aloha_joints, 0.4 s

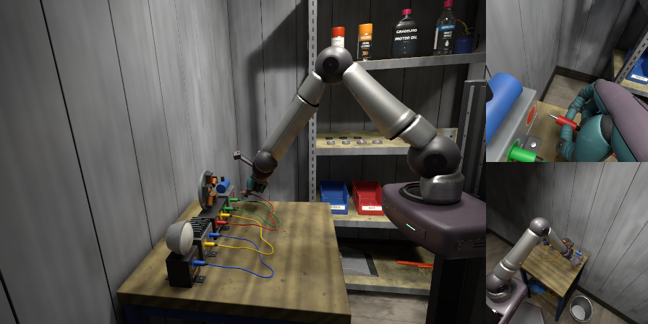R joints 29 46 2 98 94 -33 -17, 536 -355 46, 43 -13 -89, -30 -95 0, 0, tips 18 36 105, 19 57 107, 6 45 62, -10 43 56, -22 42 51. Torso joints 699. Base. Camera 569 699 498, -3 -96 -29, -100 5 -7
[0.512, 0.806, 0.034, 1.702, 1.647, -0.575, -0.297, 0.00, 0.018, 0.036, 0.105, 0.019, 0.057, 0.107, 0.006, 0.045, 0.062, -0.010, 0.043, 0.056, -0.022, 0.042, 0.051, 0.699, 0.000, 0.000, 0.000]

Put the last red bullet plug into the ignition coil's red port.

[0.513, 0.838, 0.028, 1.679, 1.614, -0.550, -0.280, 0.00, 0.021, 0.045, 0.101, 0.021, 0.046, 0.101, 0.006, 0.045, 0.061, -0.010, 0.044, 0.054, -0.022, 0.042, 0.050, 0.700, 0.000, 0.000, 0.000]
